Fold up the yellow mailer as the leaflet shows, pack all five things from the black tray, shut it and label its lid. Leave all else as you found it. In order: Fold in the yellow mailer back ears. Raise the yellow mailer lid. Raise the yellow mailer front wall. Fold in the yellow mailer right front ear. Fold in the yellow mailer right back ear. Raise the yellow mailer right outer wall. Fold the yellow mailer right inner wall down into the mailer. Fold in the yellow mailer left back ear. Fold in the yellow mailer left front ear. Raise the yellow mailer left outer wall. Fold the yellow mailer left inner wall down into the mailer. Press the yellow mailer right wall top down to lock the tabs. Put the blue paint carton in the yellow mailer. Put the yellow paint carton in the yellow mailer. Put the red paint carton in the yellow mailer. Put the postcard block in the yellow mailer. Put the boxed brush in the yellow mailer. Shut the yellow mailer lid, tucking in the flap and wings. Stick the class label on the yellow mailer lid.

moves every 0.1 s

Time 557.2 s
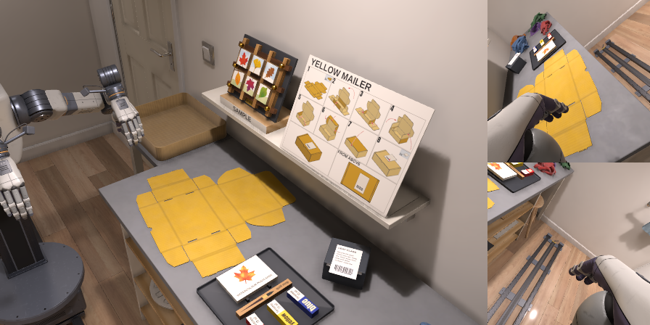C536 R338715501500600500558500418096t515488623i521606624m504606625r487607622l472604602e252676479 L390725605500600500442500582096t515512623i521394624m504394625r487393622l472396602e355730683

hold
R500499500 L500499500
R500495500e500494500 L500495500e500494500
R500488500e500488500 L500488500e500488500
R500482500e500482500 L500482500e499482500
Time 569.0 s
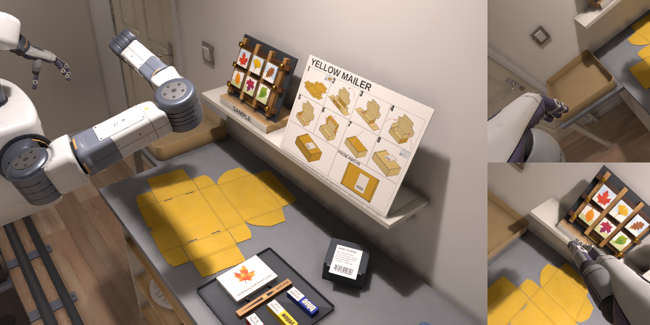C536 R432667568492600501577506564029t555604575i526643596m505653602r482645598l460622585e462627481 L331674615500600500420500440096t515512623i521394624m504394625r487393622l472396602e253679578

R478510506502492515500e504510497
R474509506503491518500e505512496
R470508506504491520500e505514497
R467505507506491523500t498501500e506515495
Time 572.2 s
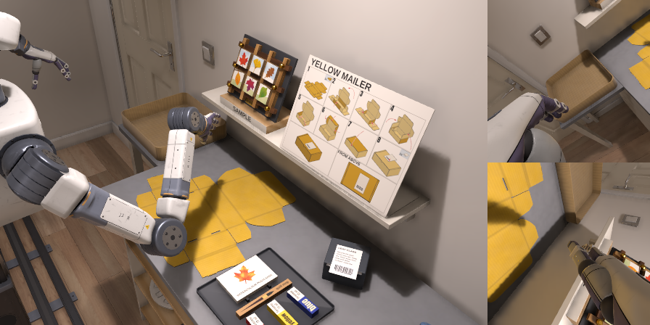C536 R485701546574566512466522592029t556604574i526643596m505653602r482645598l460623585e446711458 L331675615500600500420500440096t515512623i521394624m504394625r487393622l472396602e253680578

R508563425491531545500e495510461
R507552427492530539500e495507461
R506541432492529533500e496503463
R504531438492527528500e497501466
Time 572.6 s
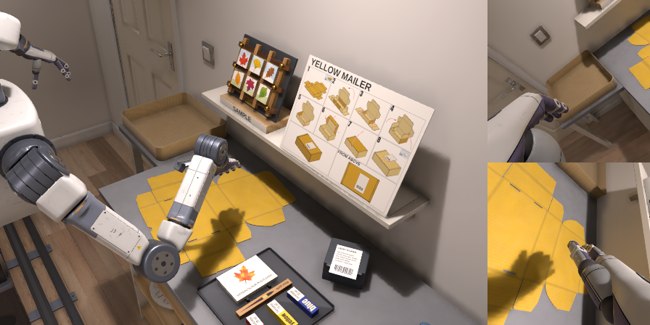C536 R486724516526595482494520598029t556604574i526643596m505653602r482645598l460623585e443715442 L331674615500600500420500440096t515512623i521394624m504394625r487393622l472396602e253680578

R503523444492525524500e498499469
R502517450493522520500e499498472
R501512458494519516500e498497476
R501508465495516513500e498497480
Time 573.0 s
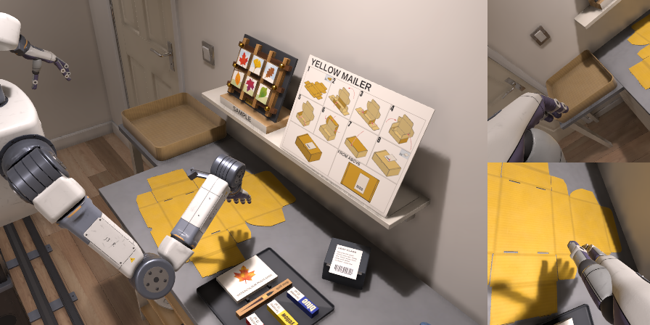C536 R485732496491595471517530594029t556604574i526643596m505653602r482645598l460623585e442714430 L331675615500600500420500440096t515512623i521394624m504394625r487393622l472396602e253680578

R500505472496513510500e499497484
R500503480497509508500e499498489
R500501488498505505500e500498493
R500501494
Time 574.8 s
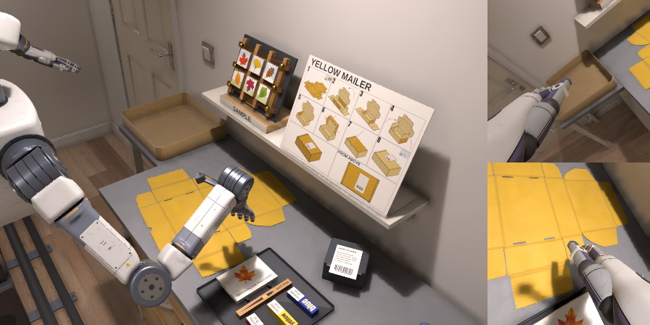C536 R484733486475592469527537589029t556604574i526643596m505653602r482645598l460623585e442713425 L331675615500600500420500440028t557397575i526360601m505347603r483357600l461382591e253680578

L500501501i500497496
L500504502499500500500l499497496
L499507504498499499500e503507499
L499511506497498499500t501500499e505512499
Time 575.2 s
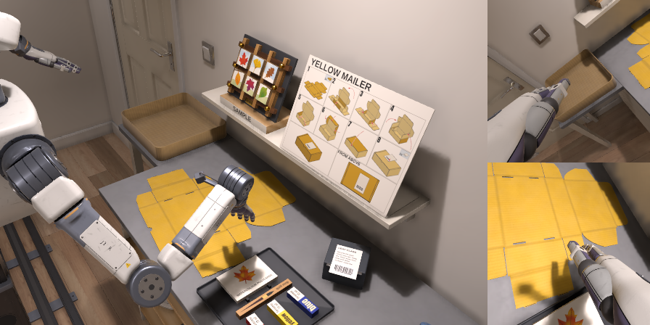C536 R484733486475592469527537589029t556604574i526643596m505653602r482645598l460623585e442713425 L331676615500600499420499440028t556396575i526360601m505347602r482355598l461381590e253680578

L500516508496498499500e507516499
L501521509495499499500t499500500e509518498
L502525510493499499500t499500500e511521499
L505529510493499499500e514523499
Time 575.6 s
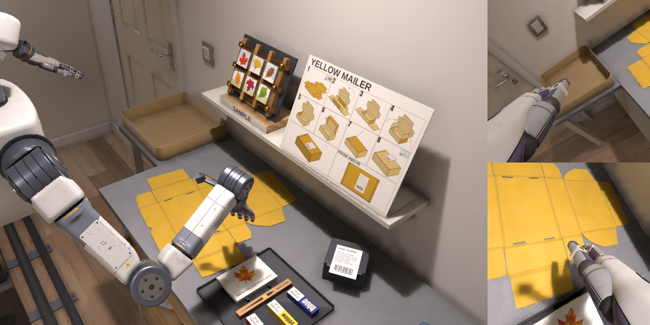C536 R484733486475592469527537589029t556604574i526643596m505653602r482645598l460623585e442713425 L331683618502600491422496438028t555396574i526360601m505347602r482355598l461381590e257687577

L509533509492500499500e517526500
L514537508491501499500e521528500
L519541506491502500500e525530501
L525543503491504500500e529530502
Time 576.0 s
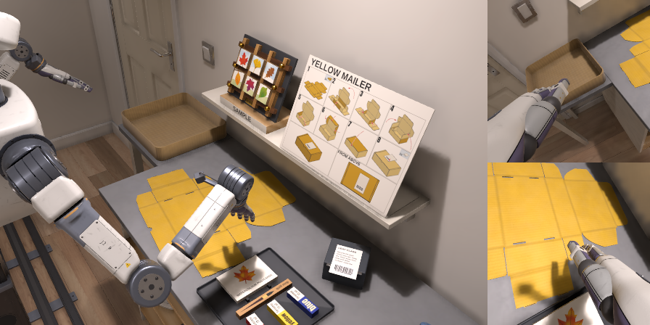C536 R484733486475592469527537589029t556604574i526643596m505653602r482645598l460623585e442713425 L336698621502598479421489440028t555396574i526360601m505347602r482355598l461381589e265698577

L532543500491506500500e533530503
L538543496491507501500e537528505
L544541493492509502500e540526506
L549539489493511502500e543524507
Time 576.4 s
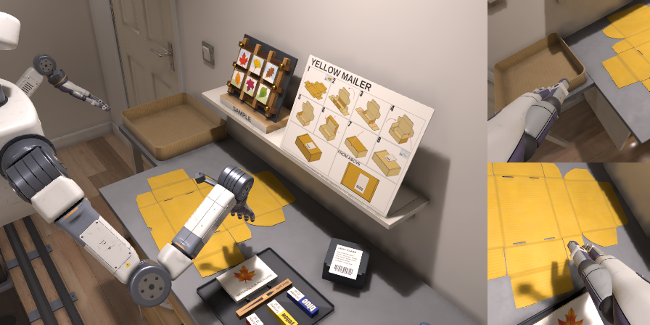C536 R484733486475592469527537589029t556604574i526643596m505653602r482645598l460623585e442713425 L350715620498594467416481449028t555396574i526360601m505347602r482355598l461380589e279709579

L554535485495513502500e546521507
L556531481496514503500l500497497e547518507
L557525479498516503500e548514508
L556520478500516504500e548510508
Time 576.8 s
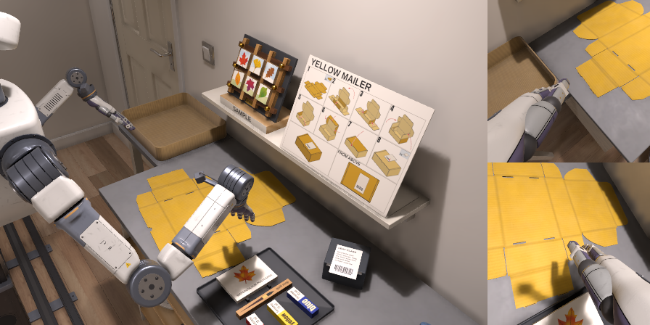C536 R484733486475592469527537589029t556604574i526643596m505653602r482645598l460623585e442713425 L371727613487592462409474468028t555396574i526360601m505347602r482355598l461379587e298716582

L555516477502516504500l499498497e547506508
L550512476503516504500l499498497e544502507
L546508477504515504500e541500506
L541505479505514504500l500498498
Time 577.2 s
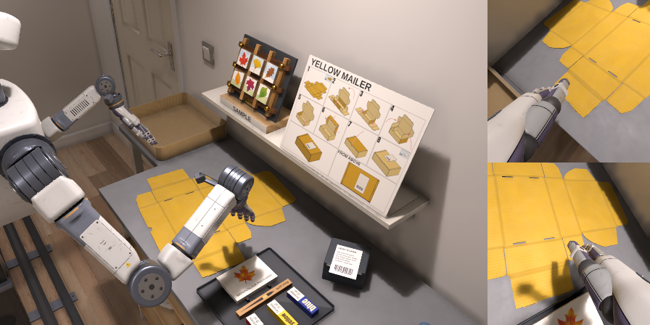C536 R484733486475592469527537589029t556604574i526643596m505653602r482645598l460623585e442713425 L391733604473592470406469488028t555396574i526360601m505347602r482355598l460378587e316718585

L536502481505513503500l500498497
L531501483505511503500
L526500486505509503500
L520500489505508502500l500501501
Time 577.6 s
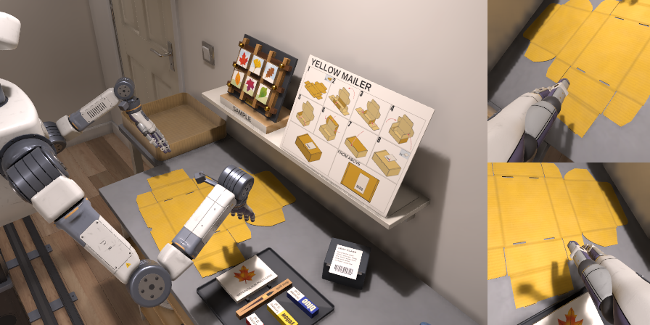C536 R484733486475592469527537589029t556604574i526643596m505653602r482645598l460623585e442713425 L404733597465592481407464500028t555396574i526360601m505347602r482355598l460376584e328716587

L514500492503506501500
L508500495502504501500
L504499498
hold
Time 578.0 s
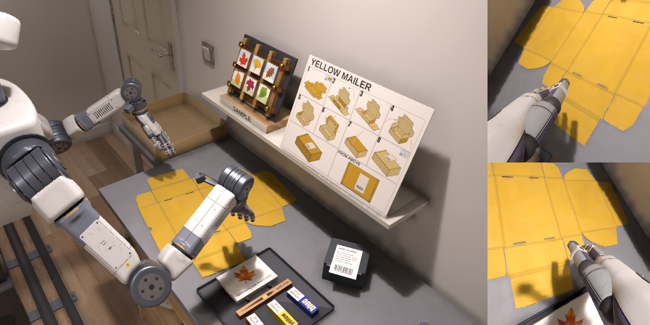C536 R484733486475592469527537589029t556604574i526643596m505653602r482645598l460623585e442713425 L408733595462592487407462505028t555396574i526359601m505347602r482355598l460377585e333715588

hold
R500502501 L502502501e498498503
R502514502e502497493 L511514506e499493509
R504527503e501497491 L521526512e506493508
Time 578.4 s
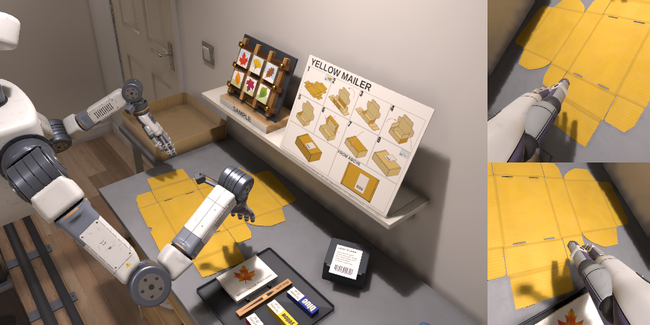C536 R485735487475592469527537589029t556604574i526643596m505653602r482645598l460623585e442713424 L409735596462592487407463505028t555396574i526359601m505347602r482355598l460377585e333714589

R506534503 L527534516
R506535504500499500500 L529535516
R506535504 L528535515501499499500
R505533504 L526532514
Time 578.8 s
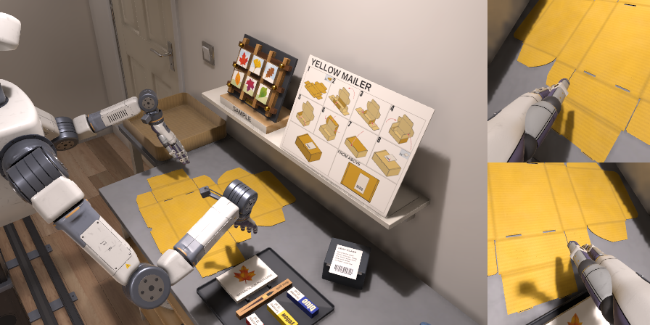C536 R487749488475592469526538589029t556604574i526643596m505653602r482645598l460623585e441714424 L420748602462591486407462505028t555396574i526359601m505347602r482355598l460377585e340712589

R503522502 L517522509
R501509501
hold
hold
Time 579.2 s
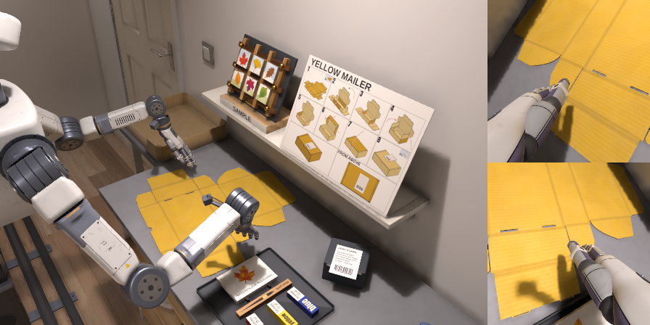C536 R488754489475592469526537589029t556604574i526643596m505653602r482645598l460623585e440715425 L425754604463592487407463504028t555396574i526359601m505347602r482355598l460377585e344712588

hold
hold
R500510500 L500511500
R500520501 L500521499
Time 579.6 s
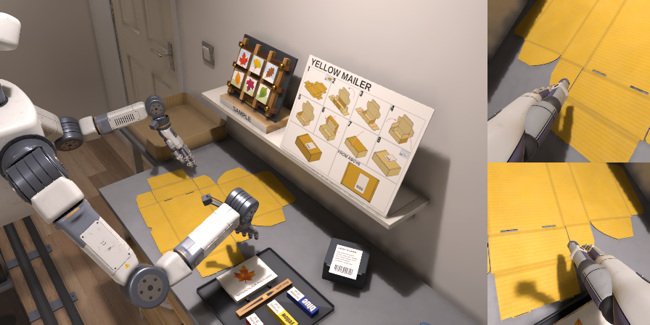C536 R488755489475592469526537589029t556604574i526643596m505653602r482645598l460623585e439715425 L424755604463592487407463504028t555396574i526359601m505347602r482355598l460377585e344712588

R499527501 L500527498
R499525501 L501524499
R499516500 L500516499
R500506500
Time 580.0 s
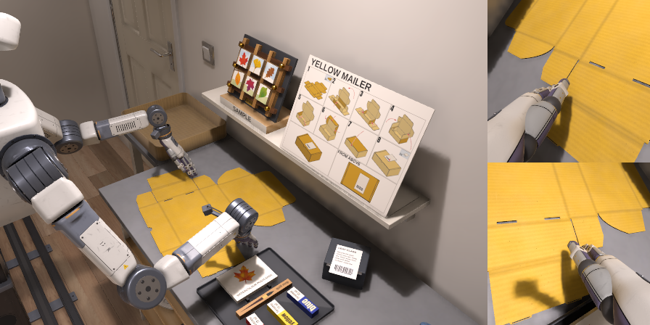C536 R487764489475592469526537589030t556604574i526643596m505654602r482645598l460623585e437717425 L424764604463592487407463504028t555396574i526359600m505347602r482355598l460377585e344714586

L500501500
R500502500
Rm499499501
R497502500 L499502497m499500500
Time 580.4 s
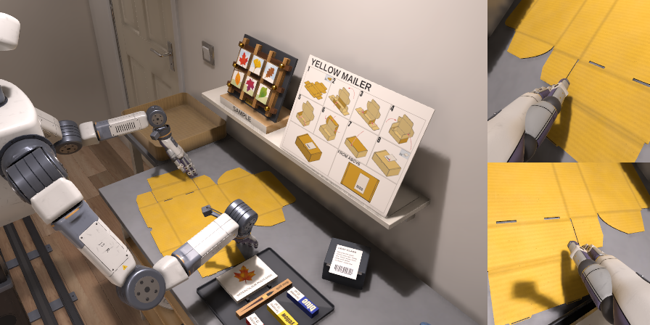C536 R487764489476592470526536589030t556604574i526643596m505654601r482645598l460623585e437717425 L424764604463592487407463504028t555396574i526359600m505346602r482355598l460377585e344714585

R490502500 L495503492
R484502499 L487504489m499501501
R480502498 L477503489m500502502
R479502498m501497504 L470502491m501503503
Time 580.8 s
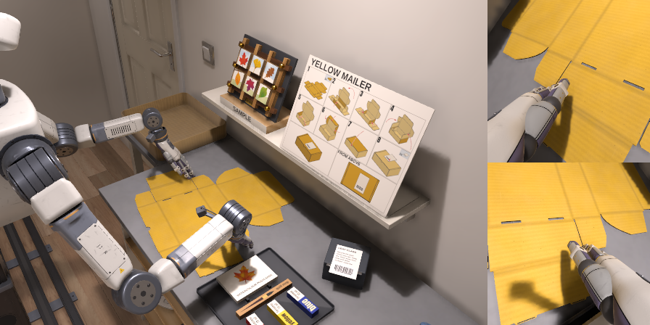C536 R483765489476592470527536589030t556604574i526643596m502655599r482645598l460623585e434718423 L420765600464592487407464504029t555396574i526359600m503344599r482355598l460377585e338716584

R479501499m502497504 L468501492m502503504
R481501499m503496505 L470501493
R483502499m504496505 L472502493m502503504
R484502499 L473502493m502504505
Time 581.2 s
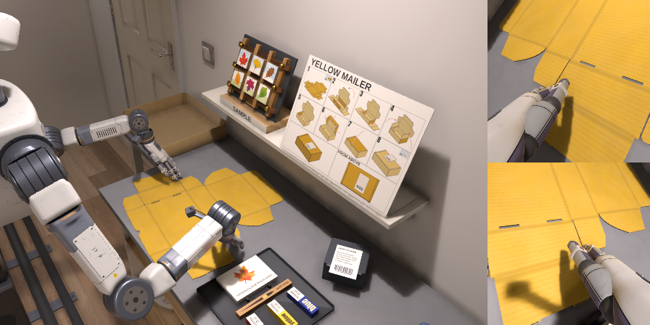C536 R476764489476592470527536589030t556604574i526643596m502654601r482645598l460623585e430719419 L408765597464593487407464503029t555396574i526359600m503345600r482355598l460377585e326719584

R483502499m504496504 L473502493
R484502500m504496504 L475502494m502504505
R484502500m504496504 L476502494m502504504
R486502500 L478502495m502503504
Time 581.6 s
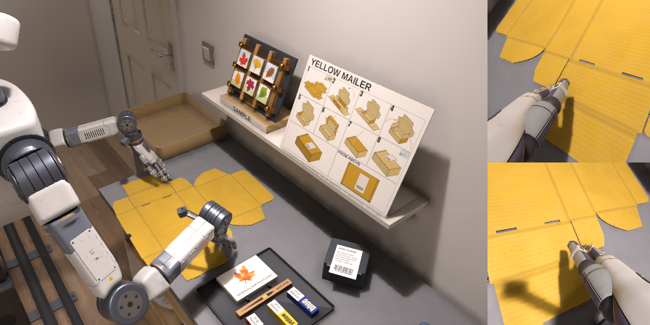C536 R470764489476593470527536589029t556604574i526643596m503653601r482645598l460623585e427720417 L399765595465593487407465503029t555396574i526359600m504346601r482355598l460377585e316719583

R487502500m504497504 L480502495m502504504
R488502500m504496504 L482502495
R489502500m504497504 L484502495m502505505
R491502500 L488502497
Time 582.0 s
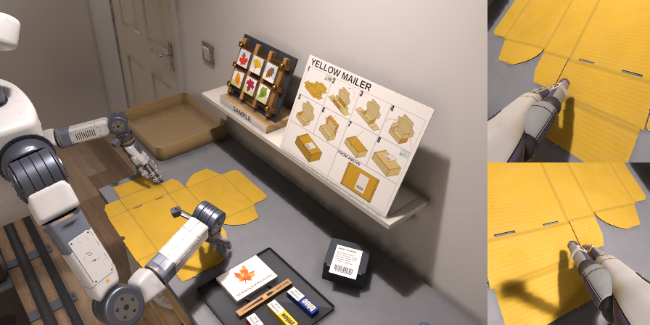C536 R466764489476593471527535589029t556604574i526643596m504653602r482645598l460623585e425721416 L392765593465593487406465503028t555396574i526359600m504346601r482355598l460377585e308719582

Rm504497504
R499495500 L499495501
R503483501 L502481504
R493478499500497499500m503496504 L505476510501503500500m501503503
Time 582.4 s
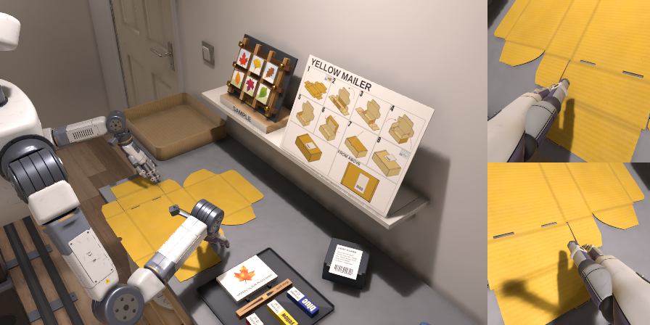C536 R465762489476592470526536589028t556604574i526643596m507651605r482645598l460623585e426721416 L391762593464592487407464504027t555396574i526359600m506350605r482355598l460377585e307718583

R472484495503495495500m498501498e482500481 L510483517503506496500m499498498
R451495490506492492500m497503496e465502469 L512495520504509493500i501497497m498497497
R443499489507491491500m497504496e458499464 L513499522505510491500
R443501490506491492500 L514500523506510491500i501497497
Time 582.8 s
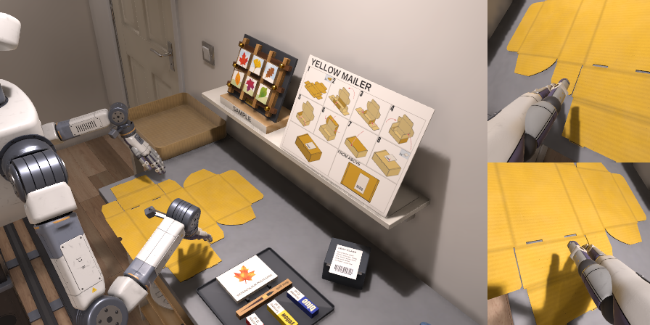C536 R450758486487596474521528594029t556604574i526643596m505653603r482645598l460623585e415721405 L395758601470595495405471512029t555396574i527357598m505347603r482355598l460377585e310716587

R444503493506491493500 L517501524505510492500i500498498m500499499
R446505495505492495500 L519503524504510493500i500499498
R446507497505492497500m500500499 L523504524502510494500
R446509500504492499500 L525505524501510495500i500501500
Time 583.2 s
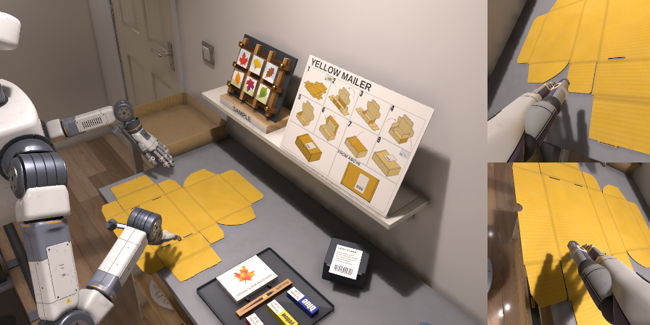C536 R429760484498598481512520597029t556604574i526643596m505653602r482645598l460623585e400717394 L403759611480598503405480524030t555396574i527356596m504346602r482355598l460377585e315714590

R445510501503492500500m500500499e465495489 L528506525500510495500i500501501
R446510502503492500500e465495491 L530507525500510496500
R446510502503492500500 L530508525499510496500
R457508501503494500500 L524506520500508497500
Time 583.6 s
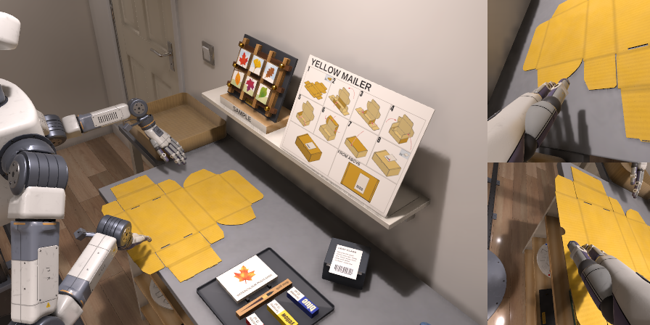C536 R407764485500599485501515599029t556604574i526643596m505653601r482645598l460623585e387715390 L415762621486599505408485537030t555396574i527356596m504346602r482355598l460377585e329711593

R477504501 L513503510500505498500
hold
L500500500
hold
R500502499
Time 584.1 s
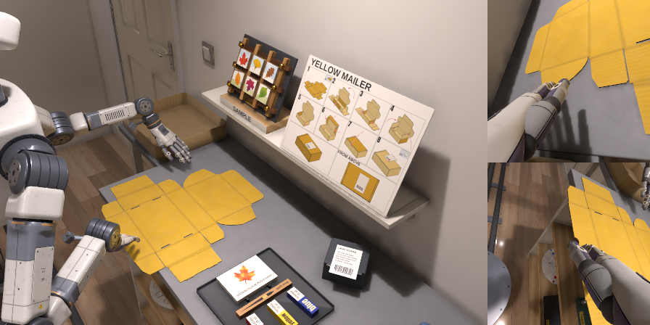C536 R402765485501599486499514599029t556604574i526643596m505653601r482645598l460623585e383714389 L418762623488599505410487541030t555396574i527356596m504346602r482355598l460377585e334709593

R496511499 L500500499
R492521498500501500500 L500500497
R493526498 L500500496
R497524499 L500500497500501500500
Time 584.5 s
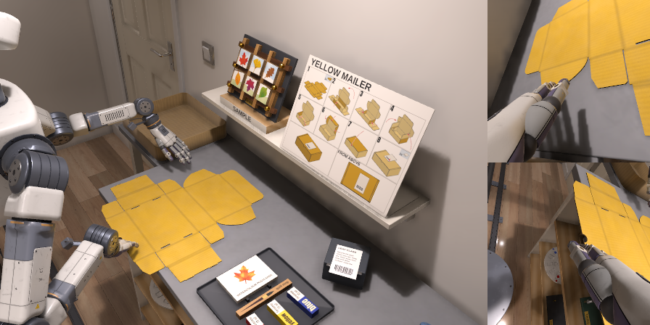C536 R399771485500599487500513599030t556604574i526643596m504654600r482645598l460623585e381714389 L418763623488599506410487541030t555396574i527356596m504346602r482355598l460377585e334710593

R500517499m500499502 L501500498
Rm500499502
Rm500498503
R500502500m500497503
